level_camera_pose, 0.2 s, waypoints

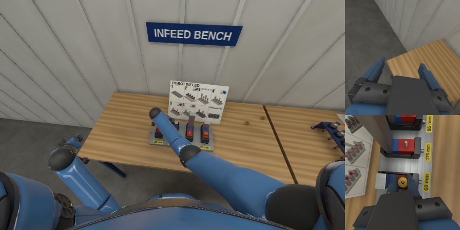R 15 765 456, 50 86 5, 12 -1 -99, 27. L -517 586 274, -56 60 57, 68 -5 73, 94. Base. Camera 851, 0 80 61, 100 0 0
R504691364550586505512499401027 L371647319444560557568495573094 B500500500

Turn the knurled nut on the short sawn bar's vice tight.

R504691364550587504510500400042 L371646319
